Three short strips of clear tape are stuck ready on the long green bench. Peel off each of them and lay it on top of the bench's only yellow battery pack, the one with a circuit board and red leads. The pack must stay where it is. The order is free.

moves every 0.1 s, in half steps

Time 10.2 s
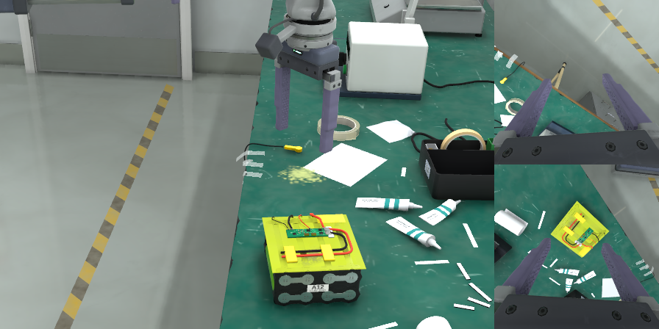C530 R521624484500600500435500576080e496561481 L454624654500600500435500576080e435561638

R498498499500500500460 L498498499
R500498509500502500460
R499498522501504498460
R501498547502508497500
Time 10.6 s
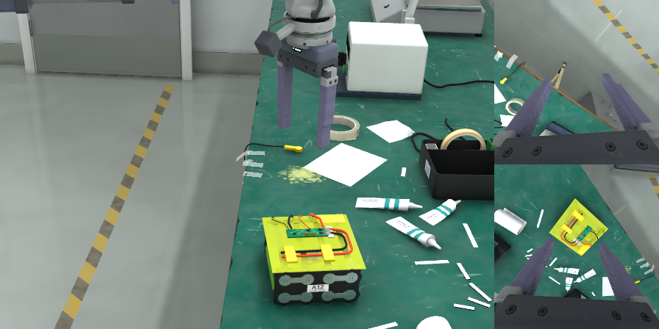C530 R521624487501600500437500578066e496561483 L454624654500600500435500576080e435561637

R501498572504514498461
R502498591505518496500
R499498598503520495500 L499498502
R496496601503520495500
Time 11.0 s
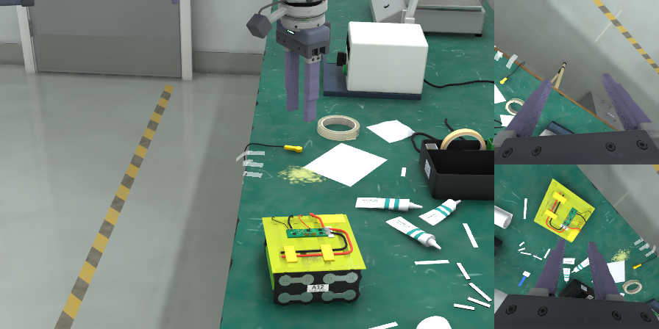C530 R521624507504600502448500586031e495561498 L454624654500600500435500576080e435561638

R493496602504520493500
R490496603504520493500
R488496603504522493500
R484496601503522495500
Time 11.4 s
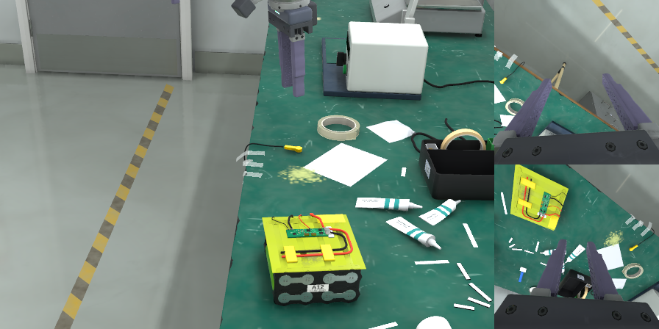C530 R519623529510599503463501593031e491561516 L454624654500600500435500576080e435561638

R481496599503522495500
R476496599504522493500
R471496596504522493500
R467494594502522492500
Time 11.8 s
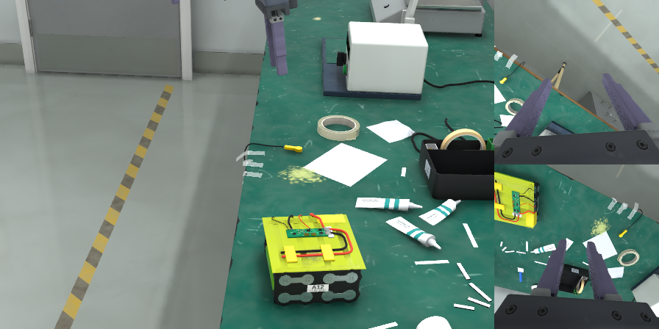C530 R514623551515599503479500598031e484561534 L454624654500600500435500576080e435561638

R464494592502522492500
R460494590502522492500
R455494587501524494500
R450494584501522494500
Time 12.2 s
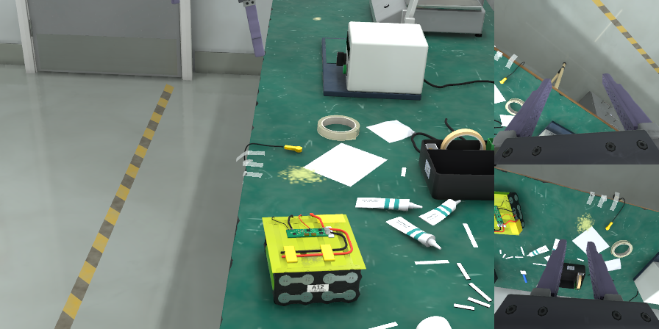C530 R505622571521598500496501600031e474561553 L454624654500600500435500576080e435561638

R450494577501522494500
R457494560501518494500
R469496538502512497500
R483498518501506498500
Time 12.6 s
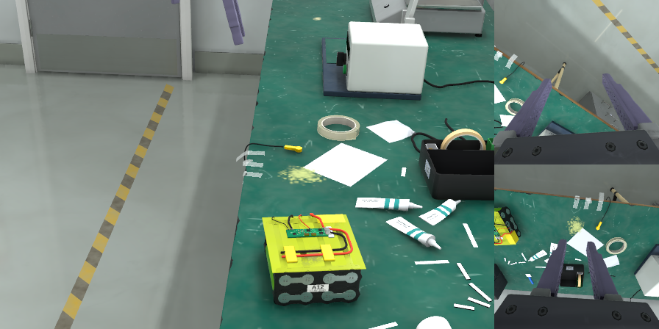C530 R497622582524597498508500600031e465561565 L454624654500600500435500576080e435561638

hold
hold
hold
L498500499
R500506500 L498506499
